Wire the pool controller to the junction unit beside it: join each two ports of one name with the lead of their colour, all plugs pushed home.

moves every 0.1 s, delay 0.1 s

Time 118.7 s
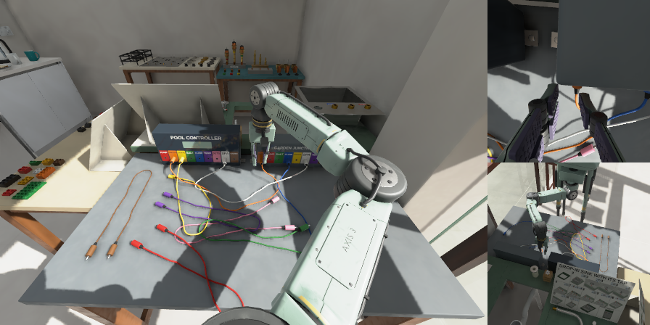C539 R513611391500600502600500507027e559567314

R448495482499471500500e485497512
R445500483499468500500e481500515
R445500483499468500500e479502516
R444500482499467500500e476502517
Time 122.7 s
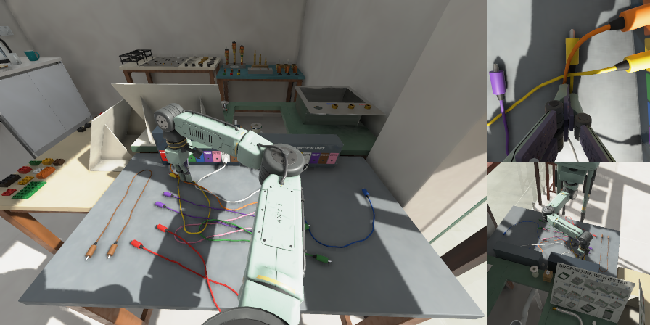C539 R445624382500600500529500596000e521574335

R502494505e498496500
R501502505
R500507502
R500505500
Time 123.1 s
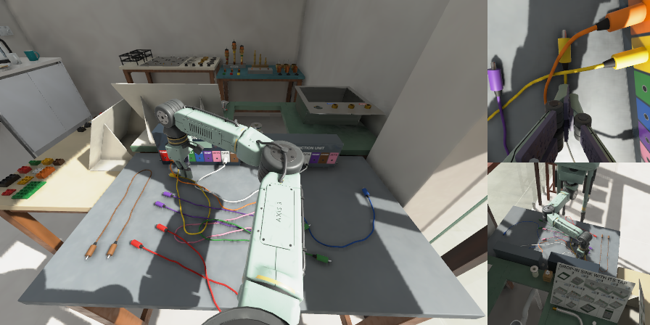C539 R445622384500600500529500596000e521572335

hold
hold
hold
R499498499500503500513
R499496498500505500500
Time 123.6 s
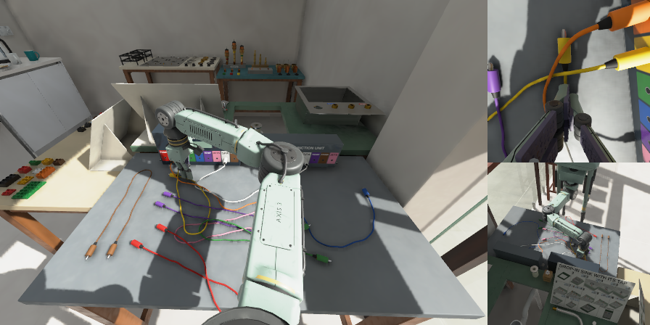C539 R446624384500600500529500596000e521573335

R499497498
R499500498
R500505498
R500509499
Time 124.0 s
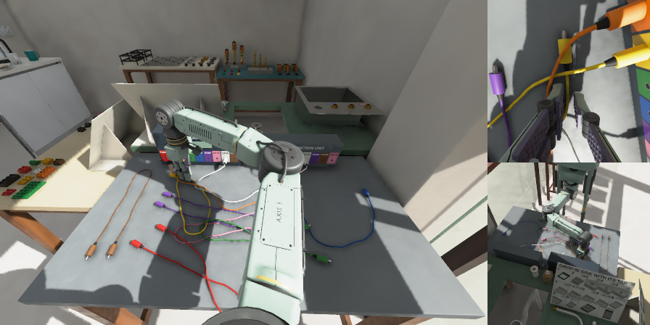C539 R445623383500600500534500594013e521573335

R500508500
R500504500
R500501500
R500501500500500500487
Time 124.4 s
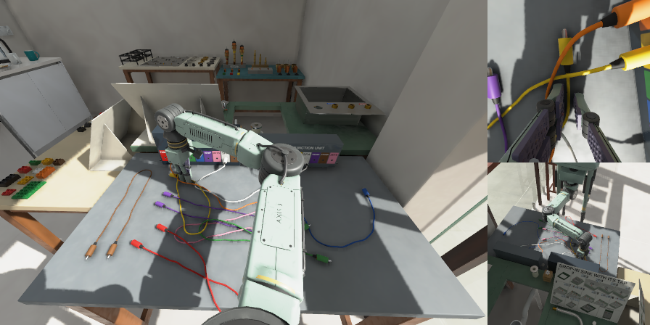C539 R445626383500600500534500594013e521574335

hold
hold
hold
hold
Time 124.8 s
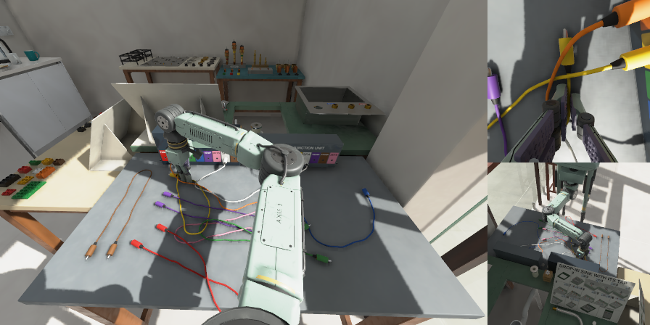C539 R445626383500600500534500594003e521575335

hold
hold
hold
hold
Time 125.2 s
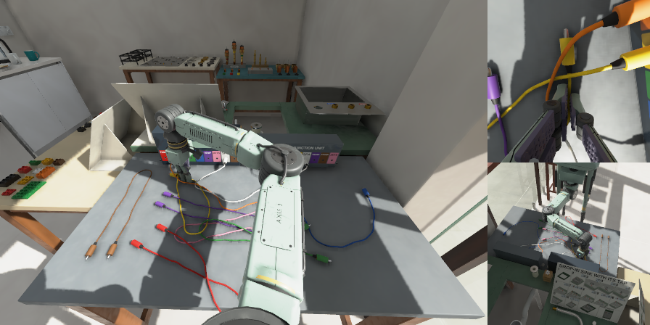C539 R445626383500600500534500594002e521575335

hold
hold
R505497500
R512495500500499500500
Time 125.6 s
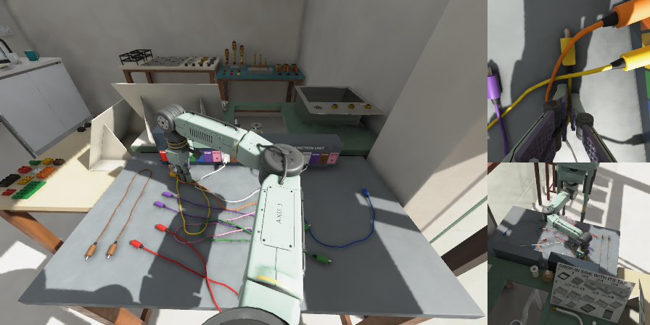C539 R445626383500600500534500594002e521575335

R524496501500494501500
R535498501500489500500e530498490
R537499501500488500500e529499490
R533500501499489500500e525500490
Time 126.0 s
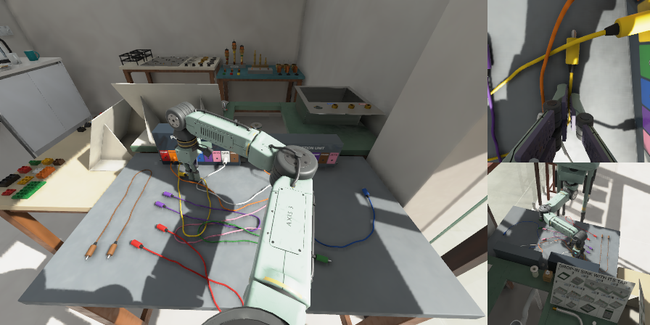C539 R455624383500600500525500597002e530574332

R523501500499493499500
R514501500
R507500500
R502500500500500500500
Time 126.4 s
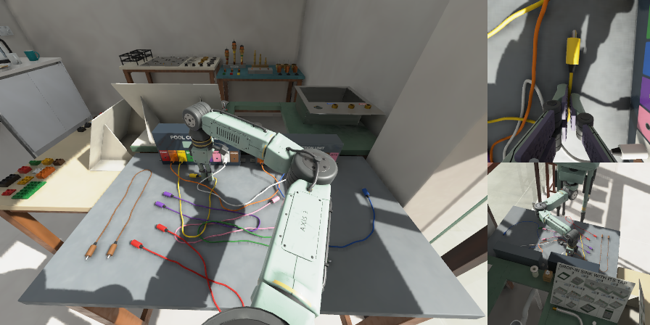C539 R465624383500600500514500599002e537574329

hold
hold
R500500500500500500525
hold
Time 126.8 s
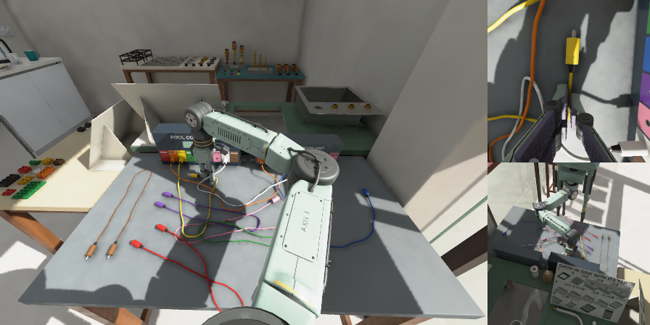C539 R466624383500600500514500599003e538574329

hold
hold
hold
hold
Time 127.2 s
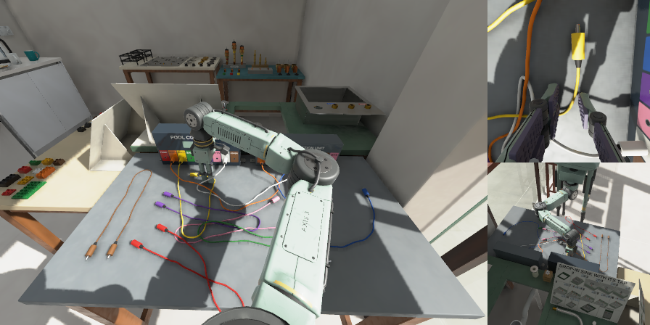C539 R466624383500600500514500599026e538574329

R497500501500500501500
R492500501501500503500
R492500501501500503500
R496500500500500502500
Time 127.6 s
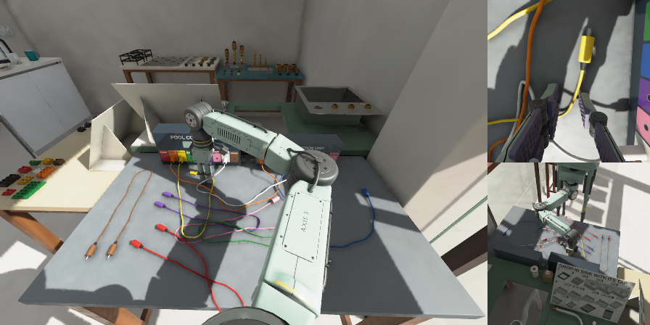C539 R465624383498600500514500599027e538575329

hold
hold
R495500507500506500500
R490501513500512500500
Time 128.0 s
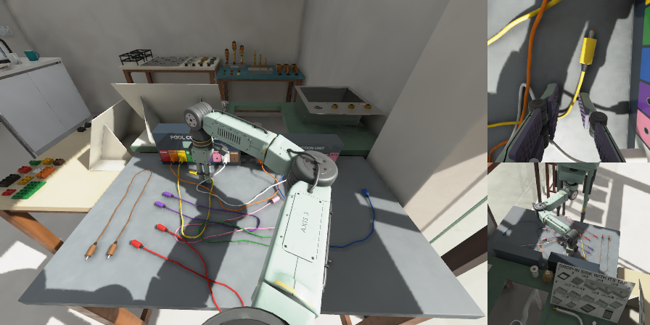C539 R464624384496600500516500599027e538576329

R485501512500511500500
R483501509501507500500
R483501507501504500500
R484501505
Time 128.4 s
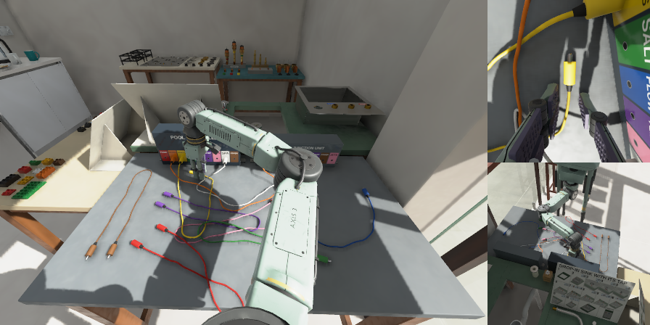C539 R457625389497600501529500596027e530576332

R488502504500500500500e488498504
R492503502e493498502
R497502501
hold
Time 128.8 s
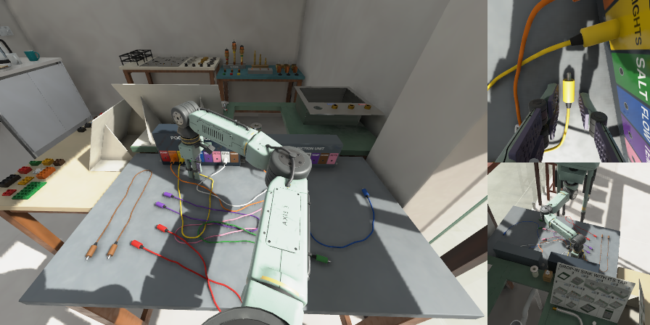C539 R453626390497600501530500595027e525576334

hold
R499502500500500500473
hold
hold
hold
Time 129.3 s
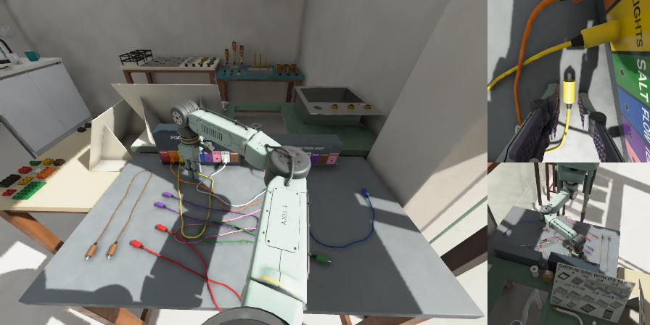C539 R452626390497600500530501595023e525575334

hold
hold
hold
hold
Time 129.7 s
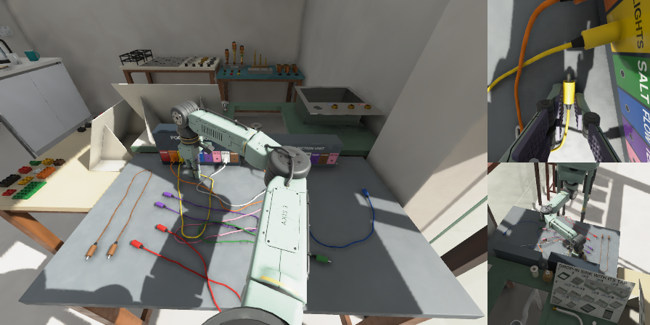C539 R452626390497600500530500595014e525576334

hold
hold
R500492498
R500481494
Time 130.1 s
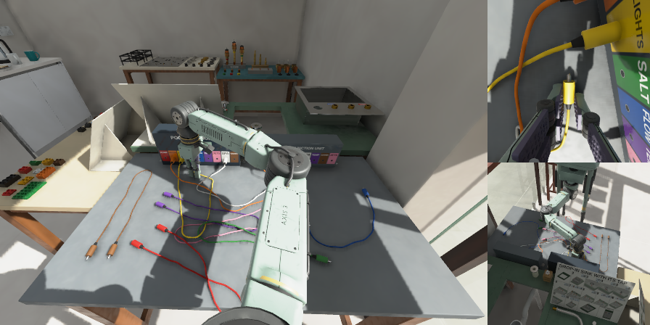C539 R452626390497600500530500595013e525576334

R499466489
R502456485500502500500e504476496
R515457485500510500500e514475492
R531464487500519500500e525480488
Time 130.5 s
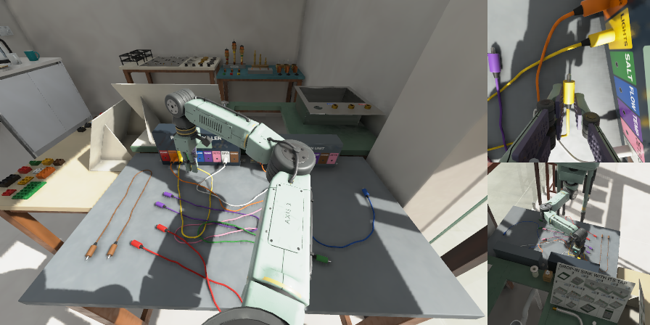C539 R452613386497600501531500595013e526569333

R545481492499525500500e535490484
R555493496499528500500e541496480
R558500498499529500500e541500478
R560500499499529500500e539500476
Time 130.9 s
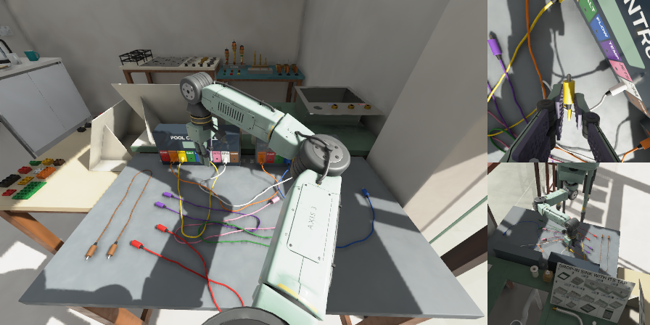C539 R470603382497600503561500579013e541564326

R560501499499529500500e536499475
R558502499499528499500e532500475
R558503501500529499500e529501476
R558504502500529500500e526500476
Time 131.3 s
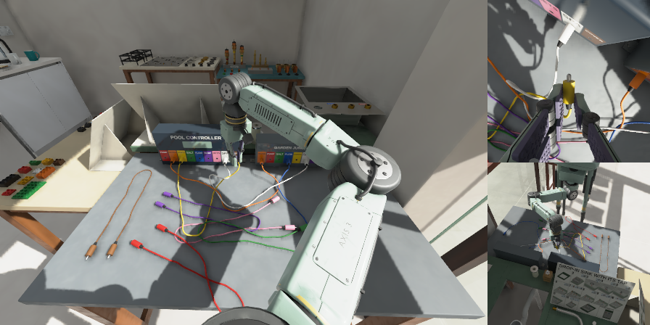C539 R493603381498600503587501550013e557563315

R558504503500527500500
R558504503500524499500
R558505503500516499500e517502481
R558506504500508499500e515502482
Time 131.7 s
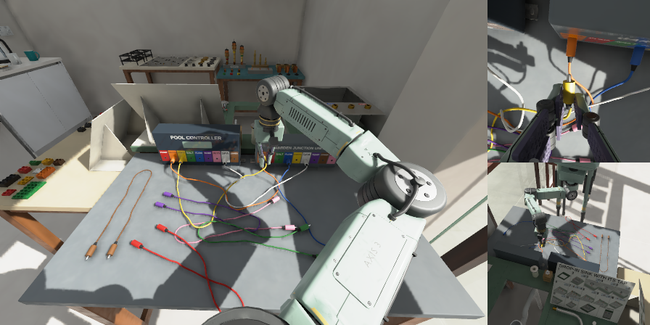C539 R522605382499600503600500505013e568565305

R558506504e512504486
R555509505e510506488
R539518510500500500500e504509497
R525526515
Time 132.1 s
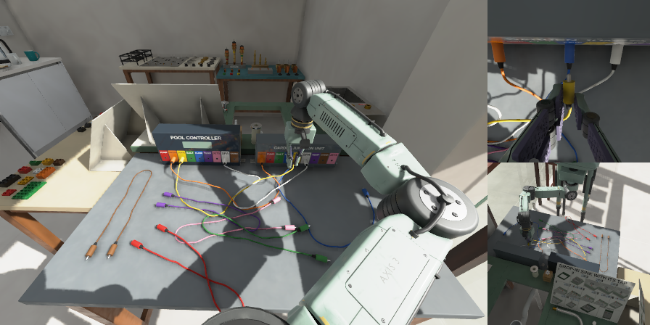C539 R547608384500600503600500498013e573567298

R511524514
R502516509
R499507504
hold
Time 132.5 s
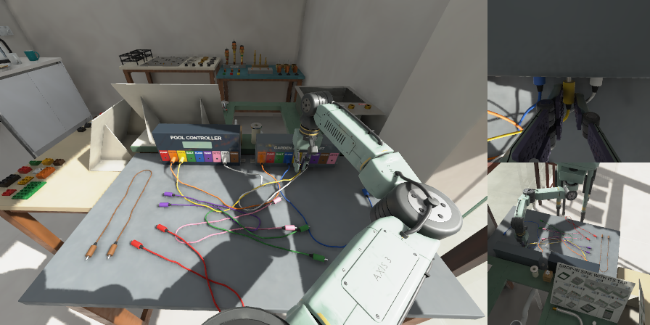C539 R554617389500600503600500498013e572572300

hold
hold
R500499504
R500499507
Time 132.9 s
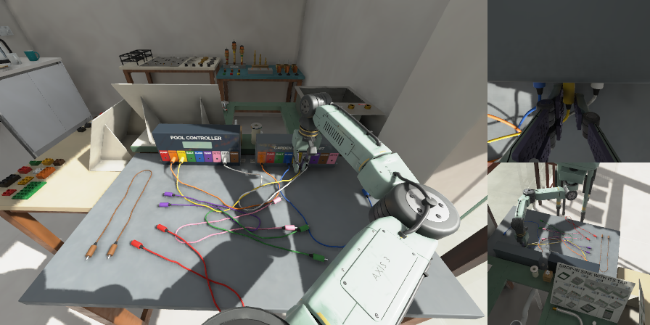C539 R554618389500600503600500498013e572572300

R500500508
R501500509
R501500510501500500500
R500500511502500500500
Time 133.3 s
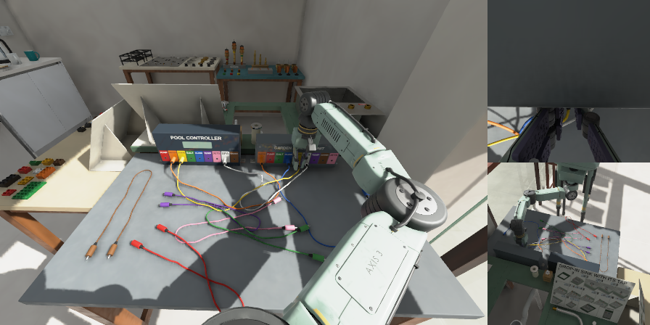C539 R554618393500600502600500498013e570572303

R500500511
R500500510
R500500507
hold
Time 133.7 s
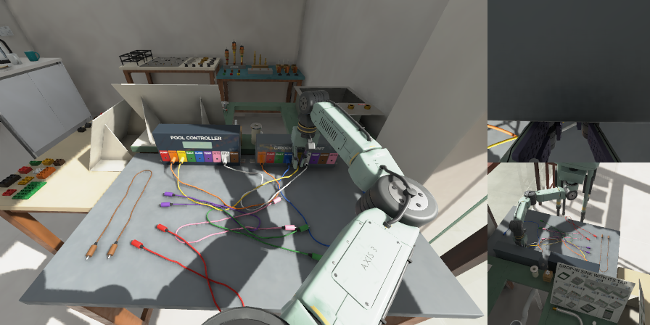C539 R554618395500600502600500498013e568572306

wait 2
R500500504
R500500501500500500514
R500499500
hold
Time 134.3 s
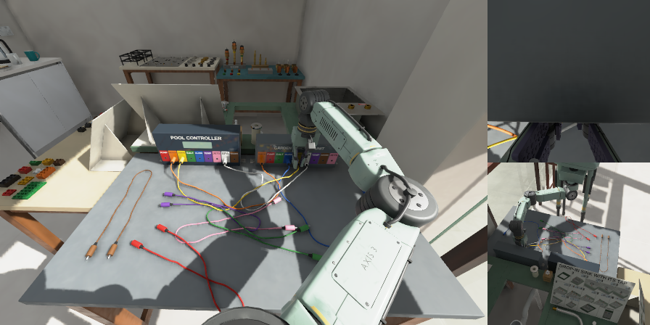C539 R554618395500600502600500498016e568572305

hold
R500498500
R500490499501501500500e501491497
R500481498
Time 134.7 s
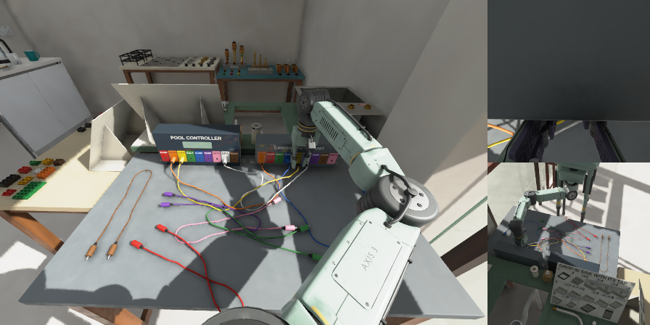C539 R554617395500600502600500498027e568572305

R504479497
R509484498
R515491499
R518498498
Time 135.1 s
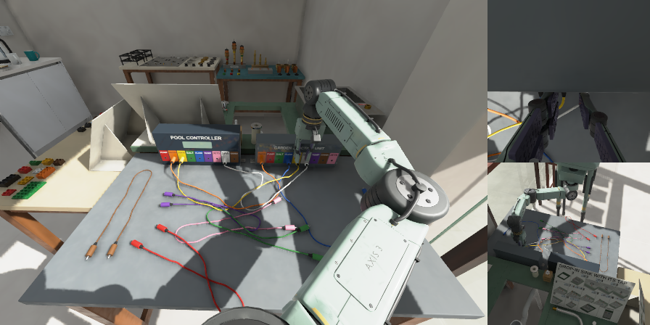C539 R557609394500600503600500497027e569567304

R516508499
R511514500
R506517501
R502517501
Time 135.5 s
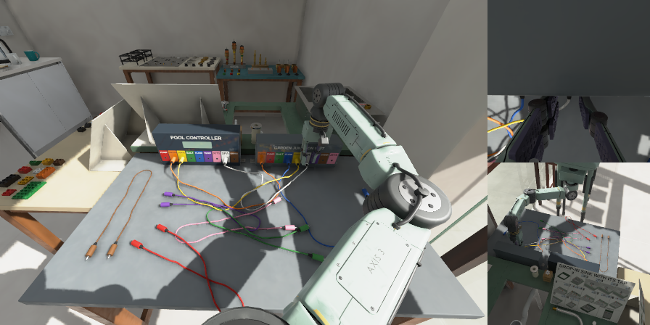C539 R563613393500600503600501497027e570569303

R500514501e501504500
R499508501
hold
R500501500
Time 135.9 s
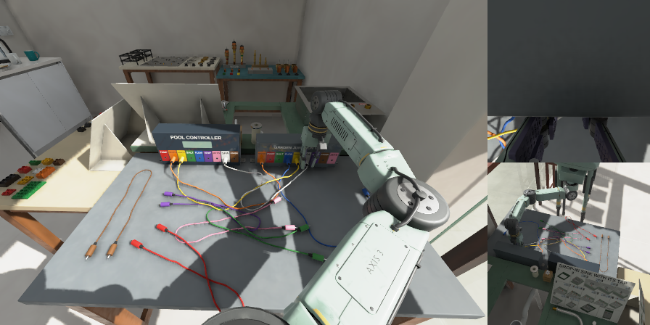C539 R563617394500600503600500497027e570571303

R500501500501500500473
hold
hold
hold
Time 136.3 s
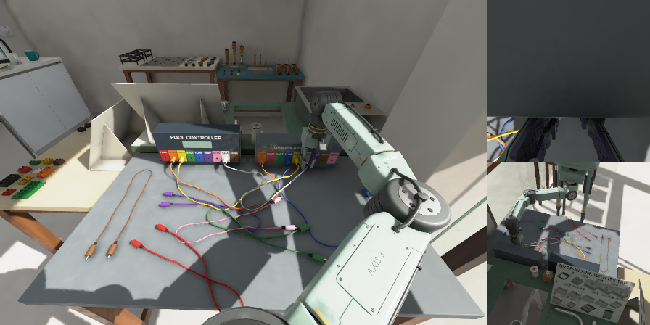C539 R563618394500600504600500497020e571572303

hold
hold
hold
hold
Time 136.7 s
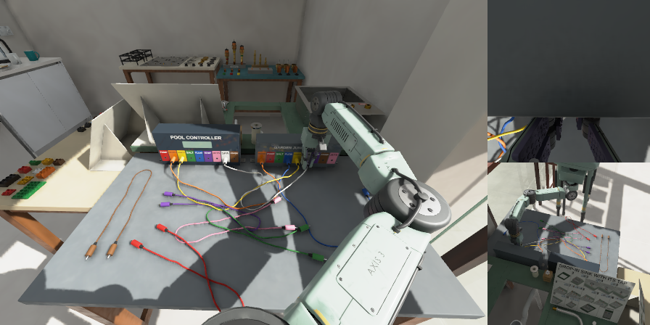C539 R563618394500600504600500497014e571572302

hold
hold
R500499502499499500500
R500499503498498500500
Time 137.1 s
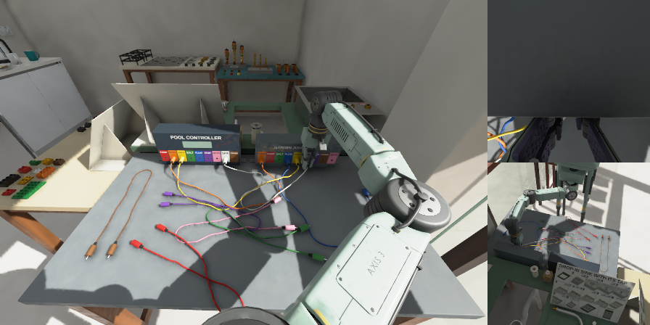C539 R563618394500600504600500497013e571572303

R500499506499498499500
R500499507
R500500507
R500500507502500500500
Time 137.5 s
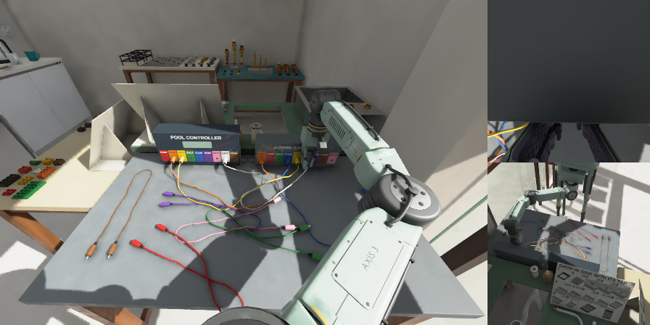C539 R563618394500600500600500500013e569571305

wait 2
R500500504501500500500
R500500501500500500514
R500500500
hold
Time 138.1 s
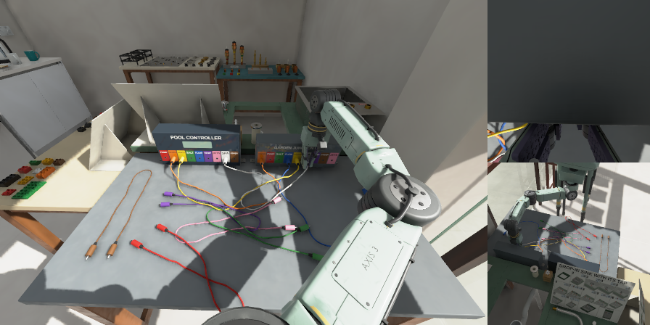C539 R563618394500600500600500500014e569571305

R500499500
R500498500
R500492497
R498485492500501500500
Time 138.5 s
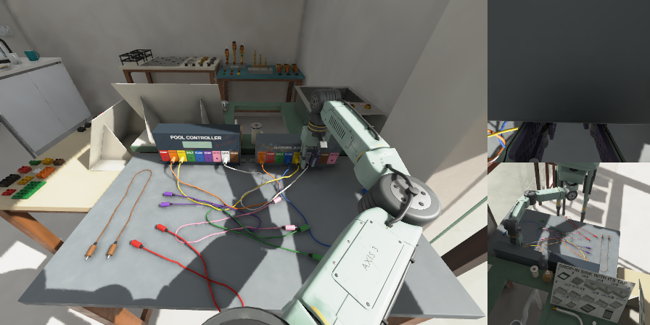C539 R563617394500600500600500500027e569571305

R489478481501506500500
R479477471502513500519e517488474
R469484464504522499500e520490468
R463494462505529499500e518493469
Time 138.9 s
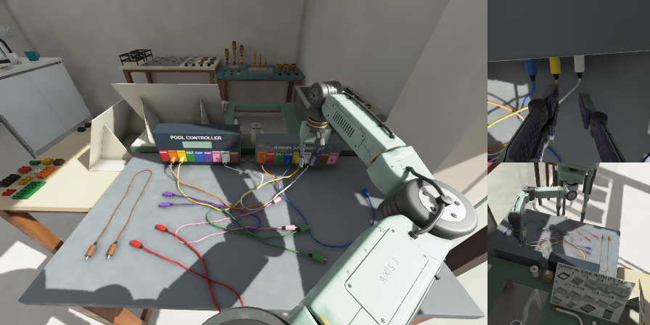C539 R558609386500600502599500490027e573567298

R460499461505532499500
R459499460505533498500
R460500460505533498500
R461501461504532497500e501486491
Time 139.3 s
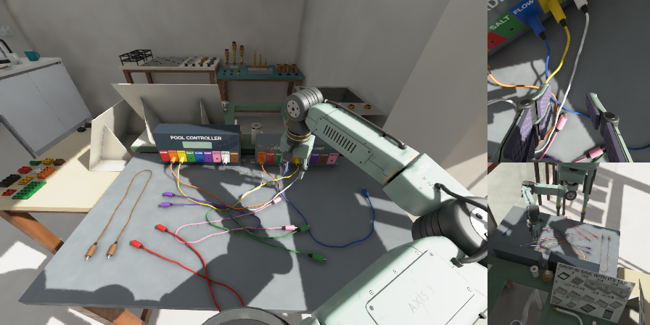C539 R541607369507599510584499446046e580564286

R466507466503527497500e498486497
R473513473502520498500e497491501
R485515485500511500500
R494514495
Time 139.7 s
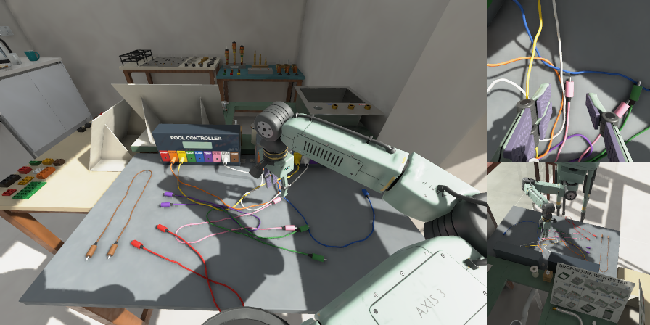C539 R526611354516598511556500417046e579559283

R498509499499501501500
hold
R500500500500500500500
hold
R501501500499500501481
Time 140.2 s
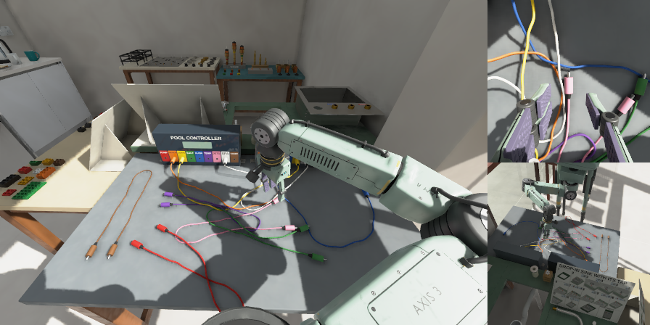C539 R525614353516598510554500416046e580561284

R502507499497500505500
R503513498495500509500
R503517498494500509500
R502518498495500508500
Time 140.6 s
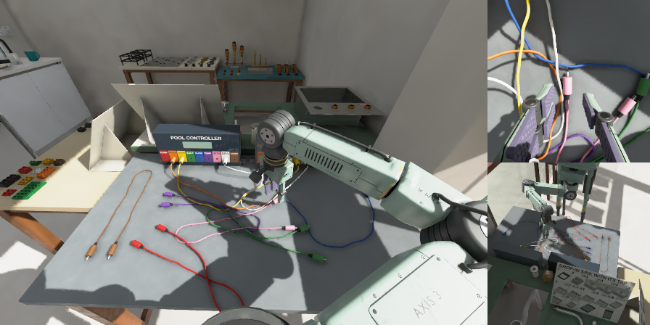C539 R526617353509599506554500416034e581565283

R501514499497501504500
R500508499
R500504497500502500500
R501501494500505500500e502497494
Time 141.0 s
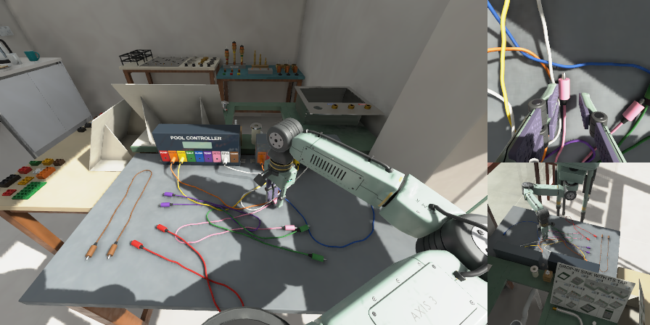C539 R526623352502600501553500415027e582571282

R502500490500510500500e503496491
R502500486500513500500e504496488
R502502484500515500500
R502503483499515500500
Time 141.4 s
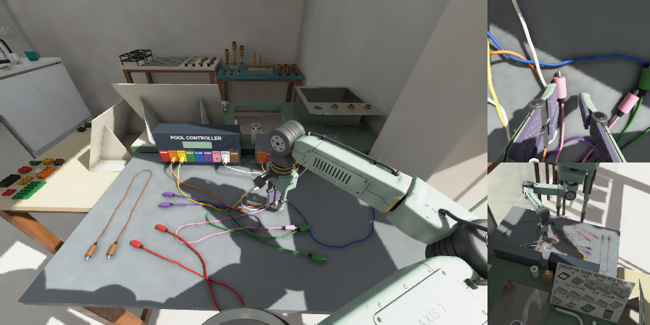C539 R527622349502600502541500409028e583569279

R501504485499513501500
R501505488499510501500
hold
R499505498498502500500
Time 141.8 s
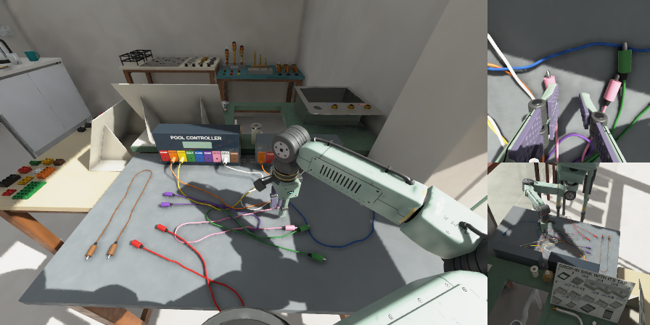C539 R528622343502600502523501403027e585568273

hold
R498504500
R498504500499499501500
hold
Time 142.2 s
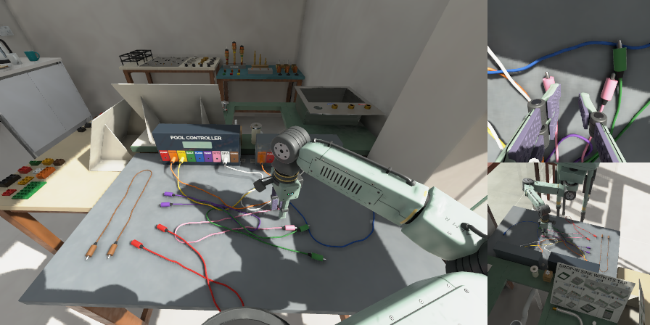C539 R528623342503600501521500402026e585568273

hold
hold
hold
hold
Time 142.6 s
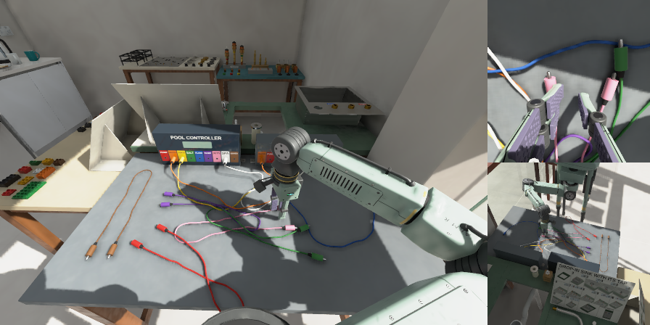C539 R528623342502600501521500402026e585568273

R500494502500499499505
R500487504501498497500
R499486509502494491500
R497490513503492487500
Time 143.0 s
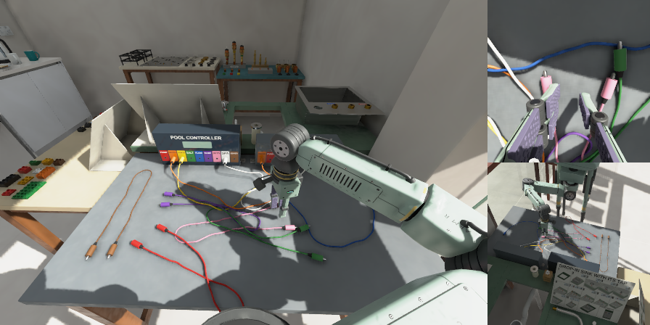C539 R528620343504600501523500403032e585567274

R497493512503494490500
R498496507502497495500e494489508
R500498503
hold
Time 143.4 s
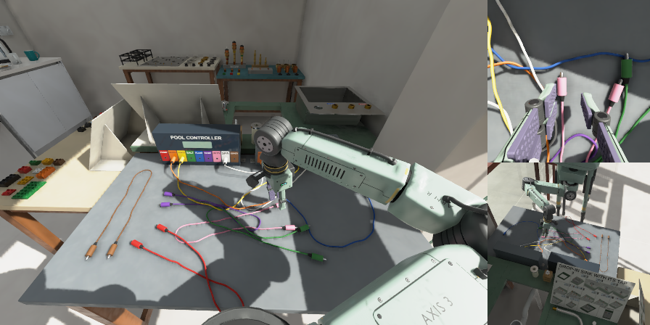C539 R527617347518598506531500405033e581560280

hold
hold
R504500504500499500491
R508501508
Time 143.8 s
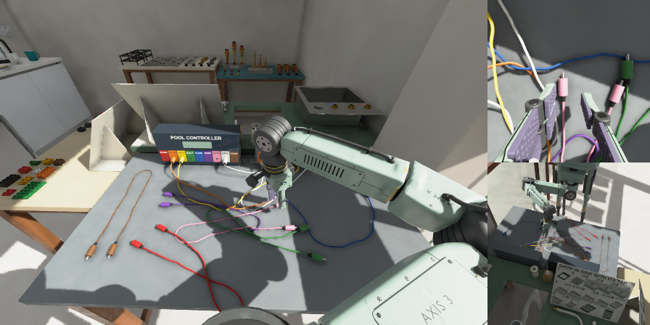C539 R527617348518598506531500405033e581560281

R510507509
R509513508
R505515504
R501515501
